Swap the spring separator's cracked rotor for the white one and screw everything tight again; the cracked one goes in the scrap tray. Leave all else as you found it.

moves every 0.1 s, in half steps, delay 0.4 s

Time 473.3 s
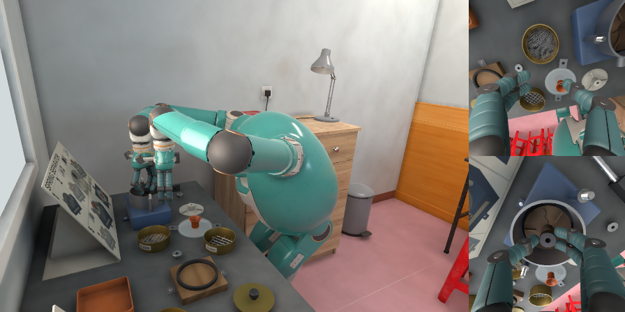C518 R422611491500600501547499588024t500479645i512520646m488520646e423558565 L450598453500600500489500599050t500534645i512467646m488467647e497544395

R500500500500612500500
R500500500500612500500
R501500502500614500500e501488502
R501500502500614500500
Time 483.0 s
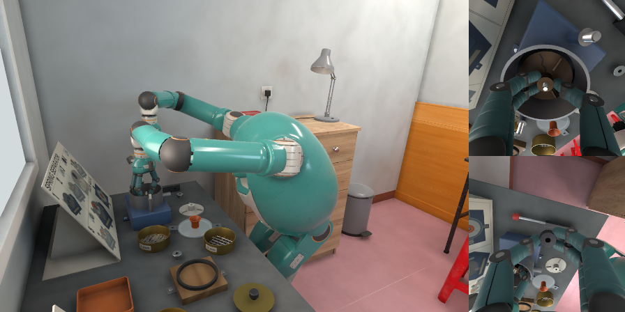C518 R417597537500600500573500568017t500483645i512517646m488516646e433551609 L423617492500600500557500582017t500517645i512483646m488483646e464558429

L499482498t500472485i500523490m500525489
L499482498t500471483i500524489m500526488
L499482498
L499482498
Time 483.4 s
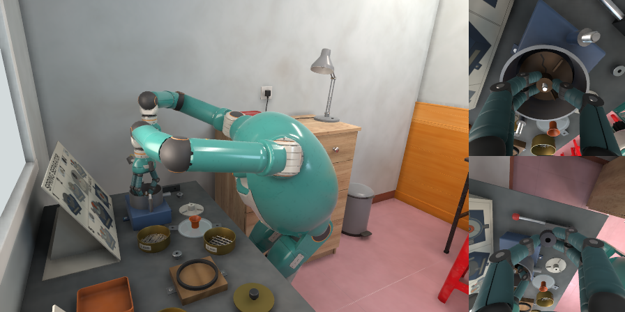C518 R417597538500600500573500568017t500483645i512517646m488516646e433551609 L423617492500600500557500582014t500515644i512484645m488483646e464558429

L499482498
L499478498
L499460498t500476488i500519492m500522491e504472505
L499442492t500480491i500516494m500519493
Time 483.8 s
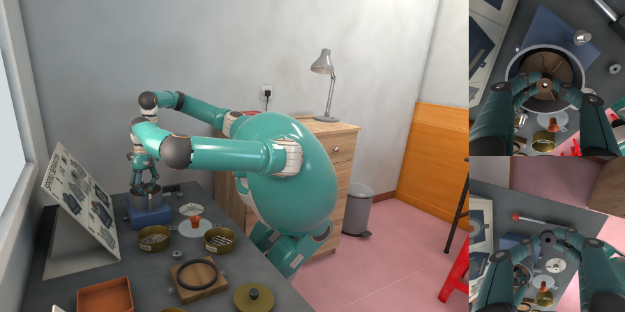C518 R417597538500600500573500568017t500483645i512517646m488516646e433551609 L423613492500600500557500582014t500515644i512485645m488483646e465556429

L501436460500498500500
L505446424t500478490i500518493m500520492
L505458401t500475487i500520491m500522490
L505476392t500473486i500521491m500524489
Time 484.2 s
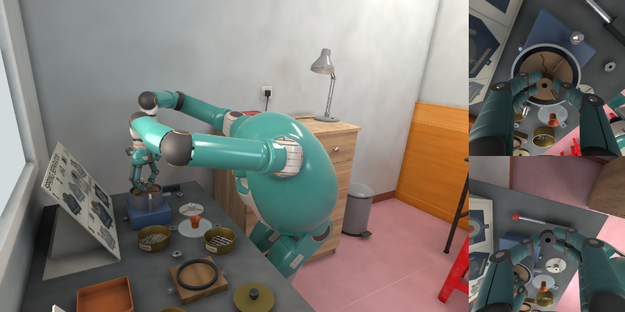C518 R417597538500600501573500568017t500483645i512517646m488516646e433550609 L423607492500600500557500582014t500515644i512484645m488483646e465553430

L505488386499498498500t500472485i500522490m500525488
L505494386t500473486m500524489
L505500388t500474486i500521491
L505502388498498501500e550502449
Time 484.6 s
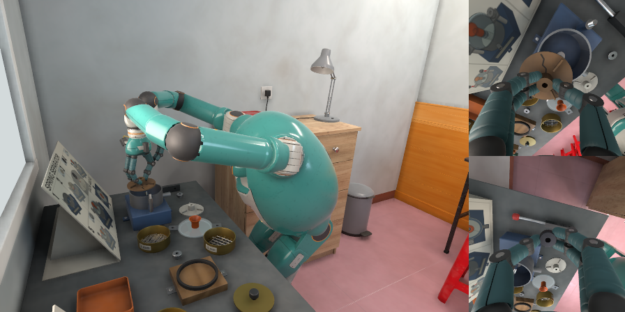C518 R417597537500600500573500568017t500483645i512517646m488516646e434550609 L423596478500600500556500583015t500516644i512484646m488483646e471547421

L505506388e549504453
L505508388e549506458
R500498500 L505510386500498500500t500475487i500520491m500523489e544506463
L503512387
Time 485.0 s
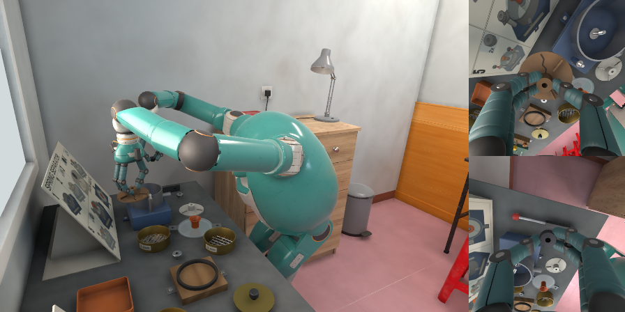C518 R417597537500600500573500568017t500483645i512517646m488516646e434550609 L424594453500600500556499583014t500515644i512484646m488483646e481549407

L503516389
L506520390
L506524390498498501500
L504528391
